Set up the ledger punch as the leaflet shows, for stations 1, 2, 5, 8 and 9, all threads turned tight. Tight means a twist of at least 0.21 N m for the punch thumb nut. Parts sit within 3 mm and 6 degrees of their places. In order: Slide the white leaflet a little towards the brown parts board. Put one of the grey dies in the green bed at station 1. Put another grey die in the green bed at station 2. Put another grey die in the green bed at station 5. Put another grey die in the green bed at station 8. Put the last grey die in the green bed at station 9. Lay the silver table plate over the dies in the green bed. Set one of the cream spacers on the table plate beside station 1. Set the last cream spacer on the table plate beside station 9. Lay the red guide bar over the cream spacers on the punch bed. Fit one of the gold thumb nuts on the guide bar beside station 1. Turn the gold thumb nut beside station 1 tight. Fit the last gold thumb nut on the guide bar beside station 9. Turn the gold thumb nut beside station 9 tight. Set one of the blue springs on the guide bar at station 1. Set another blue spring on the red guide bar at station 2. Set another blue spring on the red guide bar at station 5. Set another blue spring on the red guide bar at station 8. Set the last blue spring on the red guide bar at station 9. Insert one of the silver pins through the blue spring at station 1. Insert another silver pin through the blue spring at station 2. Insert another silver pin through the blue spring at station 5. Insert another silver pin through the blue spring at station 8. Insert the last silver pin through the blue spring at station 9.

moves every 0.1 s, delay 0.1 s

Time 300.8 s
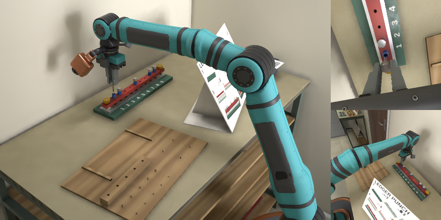C533 R451687585500600500582500443017

hold
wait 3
R501500500
R501502500
R501504500
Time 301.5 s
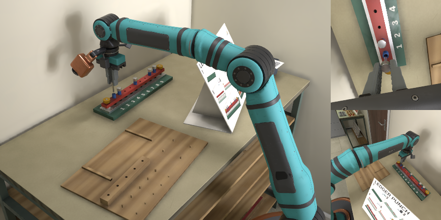C533 R451687585500600500582500443017

R501505500
R501505500
R502505499
R502505499
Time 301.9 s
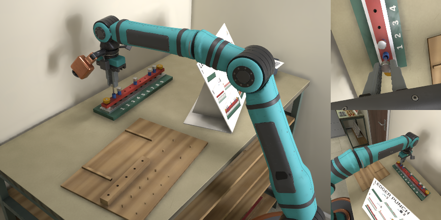C533 R451689585500600500582500443017

R501505499
R501505500
R500506500
R501506500
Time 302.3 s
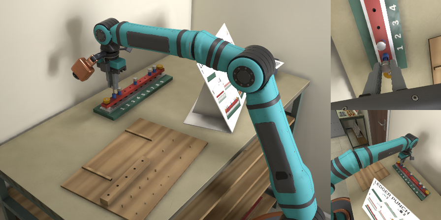C533 R451692585500600500582500443017

R501505499
R501505499
R501505499
R501505500
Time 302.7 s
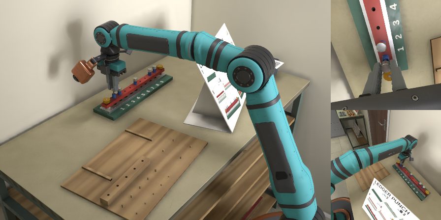C533 R451694585500600500582500443017

R501506500
R501505500
R501506500
R501504500
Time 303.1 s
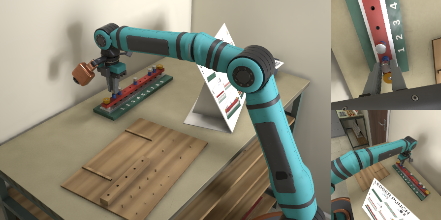C533 R451696585500600500582500443017

R501503500
R501501500
hold
hold
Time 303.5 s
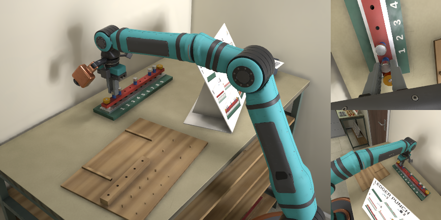C533 R451698585500600500582500443018

hold
R501499500500500500514
hold
hold
hold
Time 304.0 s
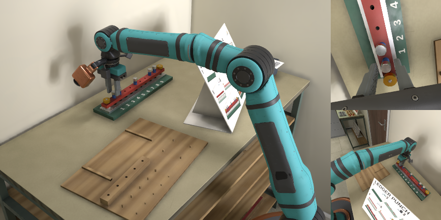C533 R451698585500600500582500443032

R501497499
R501486499
R501472499
R501451500
R502438500
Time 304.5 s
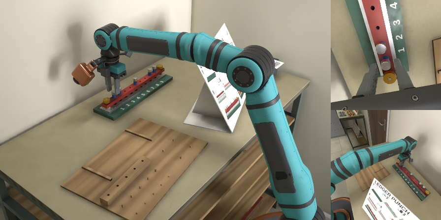C533 R451695585500600500582500443032

R501434500
R501440500
R501454500
R501468500
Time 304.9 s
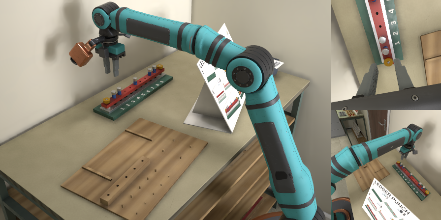C533 R451674585500600500582500443032

R501482500
hold
R501497499
hold
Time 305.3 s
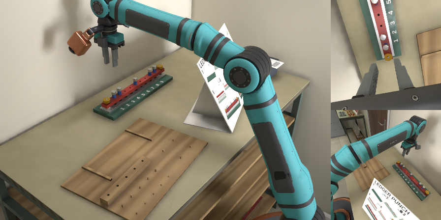C533 R451666585500600500582500443032

hold
hold
hold
hold
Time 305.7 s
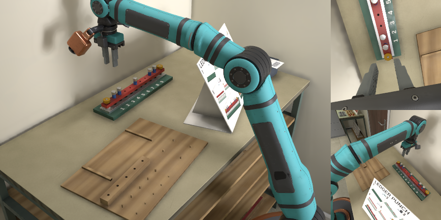C533 R451666585500600500582500443032

hold
hold
hold
hold
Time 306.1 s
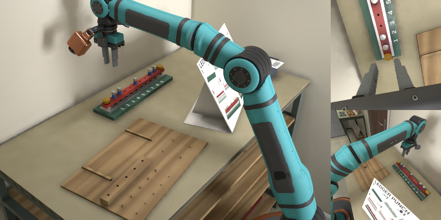C533 R451666585500600500582500443032

hold
hold
hold
hold
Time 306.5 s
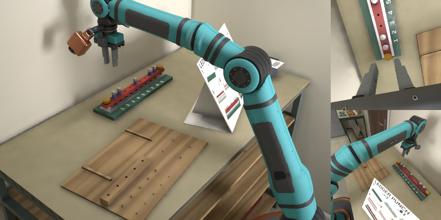C533 R451666585500600500582500443032

done
